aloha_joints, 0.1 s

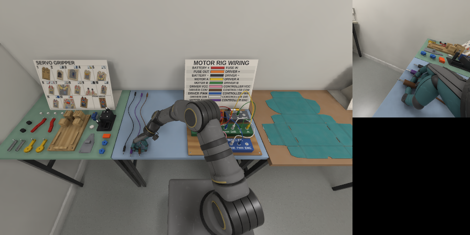R joints -17 57 20 87 -139 -49 100, 334 348 -2, -52 1 -86, 2 100 0, 5, tips 15 27 90, 15 53 91, 5 37 62. Torso joints 556. Base. Head 0 52. Camera 15 159 701, 62 0 -79, 0 -100 0
[-0.305, 1.003, 0.342, 1.522, -2.418, -0.862, 1.739, 0.07, 0.015, 0.027, 0.090, 0.015, 0.053, 0.091, 0.005, 0.037, 0.062, 0.556, 0.000, 0.000, 0.000, -0.001, 0.907]

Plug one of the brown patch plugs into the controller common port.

[-0.306, 1.007, 0.341, 1.521, -2.419, -0.860, 1.738, 0.06, 0.014, 0.029, 0.090, 0.015, 0.055, 0.091, 0.005, 0.037, 0.063, 0.556, 0.000, 0.000, 0.000, -0.001, 0.907]
